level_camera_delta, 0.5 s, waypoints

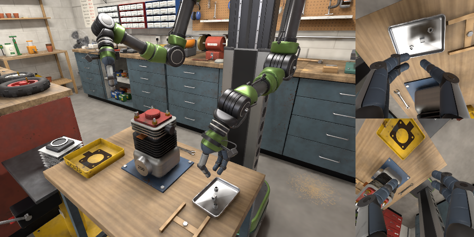R -281 239 833, 0 100 0, -28 0 96, 70, tips 0 -45 145, 12 43 147, -12 43 146. L 100 459 537, 0 100 0, -86 0 -51, 21, tips 0 20 146, 12 -19 147, -12 -19 147. Base. Camera 549, -2 44 90, 100 4 0

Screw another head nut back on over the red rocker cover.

R500500500500500500501t500500500i500500500m500500500 L510567495500497500500t500500499i500500500m500500500 B500500500
